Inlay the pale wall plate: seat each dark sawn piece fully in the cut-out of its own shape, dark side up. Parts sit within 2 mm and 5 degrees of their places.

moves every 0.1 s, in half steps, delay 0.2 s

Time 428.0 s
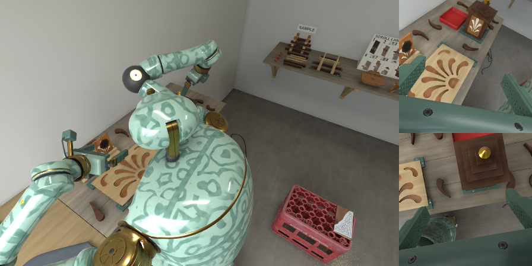C545 R494639457466590526550495586110e450599408 L434635360520550584598495479110e389649264

hold
R502494499e504488492 L502494499
R504482499e511464479 L504482499e505474490
R504466499501500502500e518442468 L504466499501500502500e511456483
R506454498e523432464 L503454497e515446482
R504444499e524430461 L503444497e513440484
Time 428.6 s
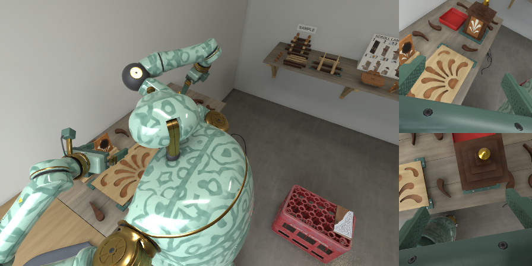C545 R494637457465590526550495586110e451596406 L434633360520550584598495479110e389647263

R502446499e522436466 L502448499e513444489
R500450500e518444472 L500452500e514450491
R500456500e515450477 L500456500e514456491
R500460500e514452480 L500458500e514458491
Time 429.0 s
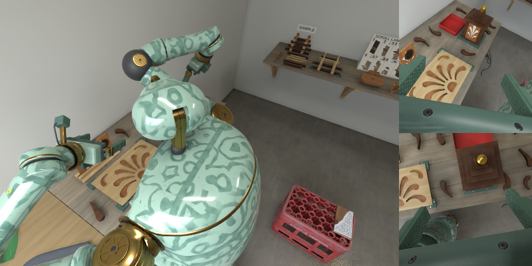C545 R495626457465590526550495586110e457581399 L434622360520550585598496479110e392635260

R500460500e512452481 L500460500e514458491
R500456500e514450480 L500458500e512456491
R500458500e513454483 L500460500e512460491
R500460500e511454483 L500460500e511462494
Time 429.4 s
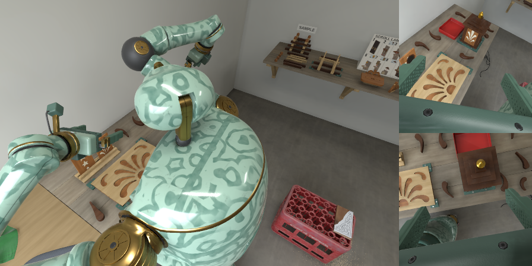C545 R495617457465590526550495586110e460570394 L434613360520550585598496479110e395625258

R498468501e510458486 L498468501e512466491
R498480501e507468489 L498482501499500498500e510478492
Re502484495
R500498500501500497500
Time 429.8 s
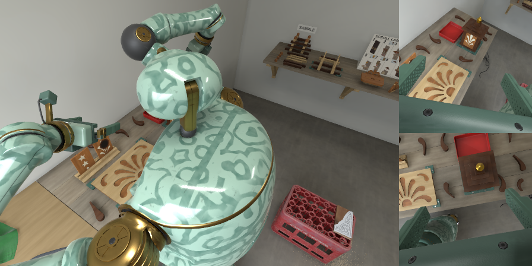C545 R494610457465590526550495586110e462561391 L434606360520549585598496479110e397617257

hold
R500498500500500500500
hold
B501498497
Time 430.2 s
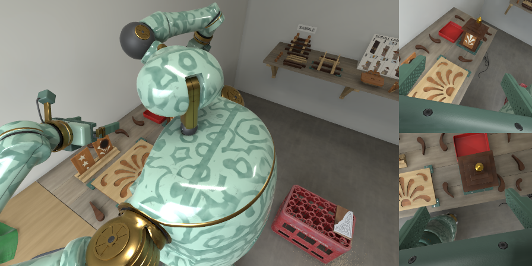C545 R494609457466590526550494586110e462559390 L434606360520550584598495479110e398616256

B505492485
B512484468
B517476451
B521470441
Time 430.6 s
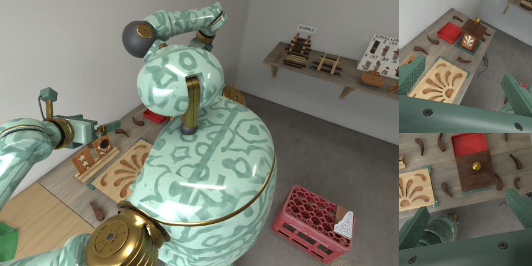C545 R498609459466590527553494585110e463559393 L435605363523549584597495477110e396616260

B522467436
B521467438
B518472445
B515479458
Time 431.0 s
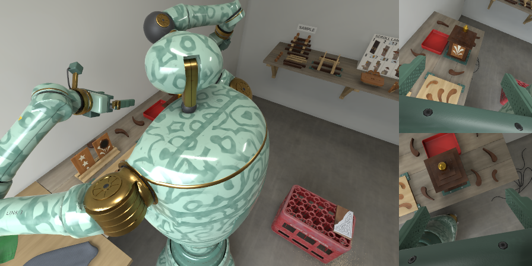C545 R519610476472590532567495574110e473559414 L441605393537550579592495460110e385616293

B509488476
hold
hold
hold
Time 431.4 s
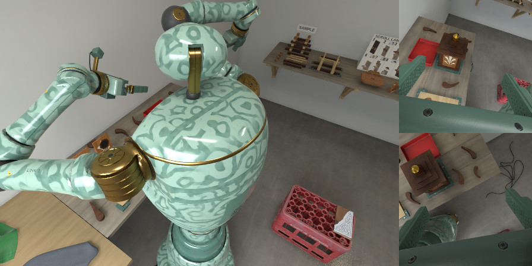C545 R534610484475590535574495567110e484559429 L447606410545550574587495451110e381616321

hold
hold
hold
hold
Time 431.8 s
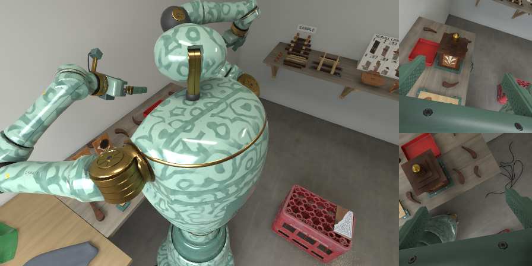C545 R534609483475590535574495567110e484559429 L447605409545550574587495451110e381616320

hold
R503500501
R508500504501498497500
R517496505504498492500
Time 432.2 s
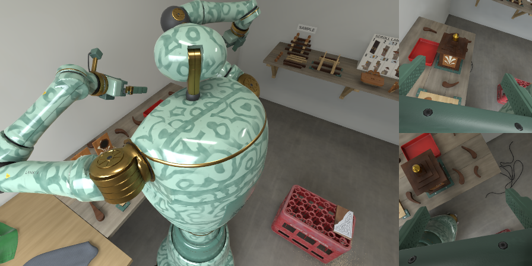C545 R534609483475590535574495567110e484559429 L447605408545550574587495451110e381616321

R525494506507496489500e496514518
R534494507509494484500e497520527
R544492509511492479500e496526531
R551488511511490472500e499530537
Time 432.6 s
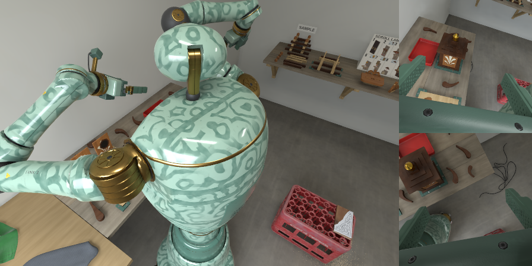C545 R538609484479590537572488569110e484560431 L447605408545550574587495451110e381616321

R559482510511488466500e499536543
R565474510513486459500e500542547
R570468506513484453500e501552551
R572460504510482445500e502560552
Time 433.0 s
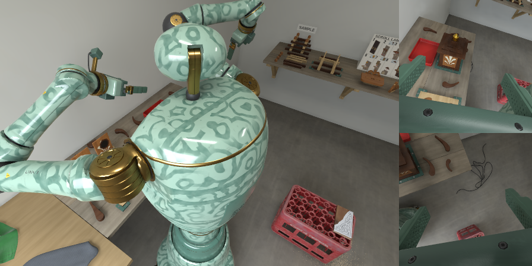C545 R549605486496590544561467572110e483566439 L447605408545550574587495451110e381616321

R571448502506480436500e507566555
R566436499501476427500e509572554
R557424494496474419500e515580554
R543412491488472409500e522590554
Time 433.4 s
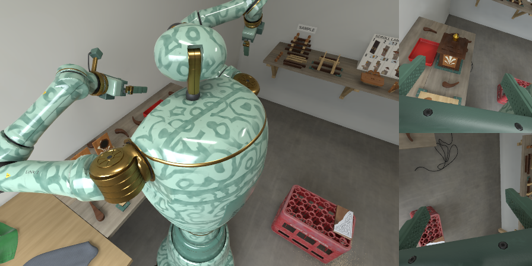C545 R564596487526582551530443576110e484578450 L447605409545550574587495451110e381616321

R523402492481470401500e528600554
R498394494471472391500e534604545
R471392496462474384500e540610541
R438396499451476377500e551610535
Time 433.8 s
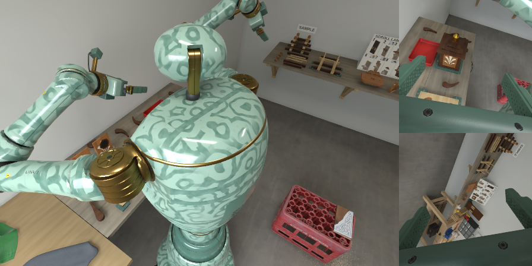C545 R571576485563557553474451583110e488596461 L447605409545550574587495451110e381616321

R403408508443480372500e560612529
R368428516433488365500e570614521
R336460524430496360500e579612514
R309498531425502353500e589608504
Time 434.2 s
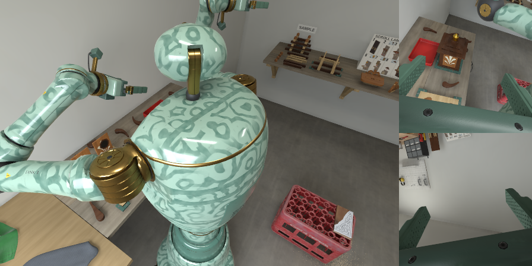C545 R555556486584507554446524581110e498618468 L447605408545550574587495451110e381616321

R292538538427506348500e595596497
R280570544434500343500e594576495
R265596545444488342500e585554494
R254620537454472344500
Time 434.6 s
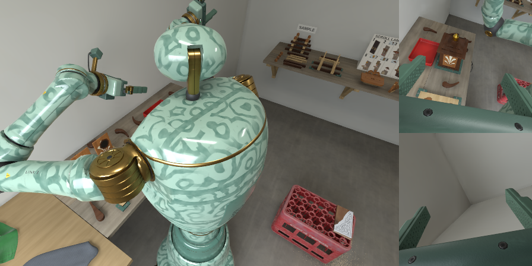C545 R514558493561454564517587547110e515641470 L447605408545550574587495451110e381616321

R243652519461456348500
R242680492467444357500
R255686466472436372500
R288668445474434394500e477460519
